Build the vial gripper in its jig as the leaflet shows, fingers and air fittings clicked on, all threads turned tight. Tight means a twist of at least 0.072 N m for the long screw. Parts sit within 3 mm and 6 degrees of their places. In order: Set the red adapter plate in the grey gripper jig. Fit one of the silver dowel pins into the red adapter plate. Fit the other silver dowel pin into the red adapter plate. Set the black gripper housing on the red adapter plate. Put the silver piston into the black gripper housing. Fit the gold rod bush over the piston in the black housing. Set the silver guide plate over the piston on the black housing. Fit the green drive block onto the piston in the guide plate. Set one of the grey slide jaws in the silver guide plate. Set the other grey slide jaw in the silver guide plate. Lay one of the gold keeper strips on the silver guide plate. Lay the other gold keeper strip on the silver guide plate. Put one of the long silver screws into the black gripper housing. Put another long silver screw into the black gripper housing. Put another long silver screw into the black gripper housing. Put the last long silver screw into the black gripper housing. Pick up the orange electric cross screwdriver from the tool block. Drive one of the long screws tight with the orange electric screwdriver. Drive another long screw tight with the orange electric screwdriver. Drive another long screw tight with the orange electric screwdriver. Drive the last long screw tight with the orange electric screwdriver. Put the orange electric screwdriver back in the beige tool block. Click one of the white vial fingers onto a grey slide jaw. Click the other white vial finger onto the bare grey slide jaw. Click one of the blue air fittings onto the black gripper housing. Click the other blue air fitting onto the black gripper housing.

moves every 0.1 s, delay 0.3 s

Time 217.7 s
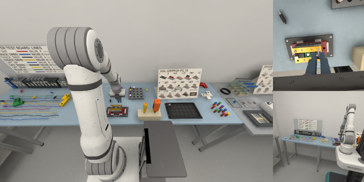C546 R467658369501600500600499501008e468528309 E410546

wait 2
R500501500
R501503500
R501507500
R500511500
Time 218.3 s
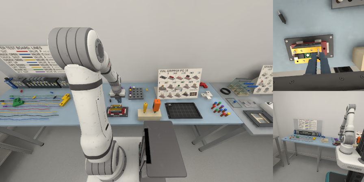C546 R467659369501600500600499501008e468528309 E410546

R500512500
R500510501
R500505500
R500502500
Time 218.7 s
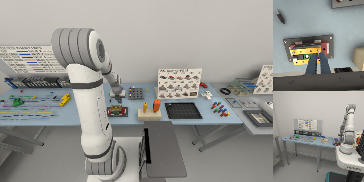C546 R467661369501600500600499501008e468529312 E410546

hold
hold
R500506500
R500512500
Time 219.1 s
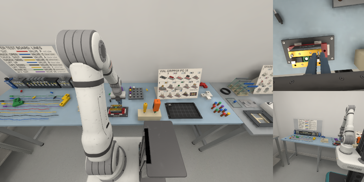C546 R467664369501600500600499501008e468530314 E410546

R500515499
R500512500
R500508499
R499504500
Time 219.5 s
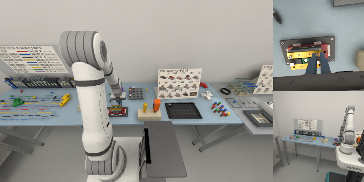C546 R467668369501600500600499501008e468532317 E410546

hold
hold
hold
R500500500500500500510
